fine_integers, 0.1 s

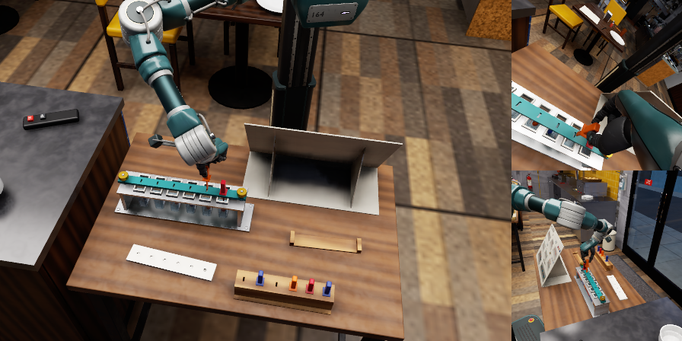R 375 -364 195, 1 1 -100, -93 35 0, 4, tips 15 32 124, 16 58 125, 7 45 62, -10 43 56, -22 42 51. Base. Camera 1171 -409 1099, -64 14 -75, 18 98 4
37541,-36414,19526,-17789,25778,28,438,1548,3238,12419,1604,5850,12511,662,4502,6242,-1006,4251,5610,-2183,4167,5061,0,0,0

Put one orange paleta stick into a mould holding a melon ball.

37629,-36514,19197,-17796,25771,23,0,1696,4340,12114,1760,4851,12184,659,4505,6234,-1018,4270,5597,-2145,4170,5049,-2,-2,-1
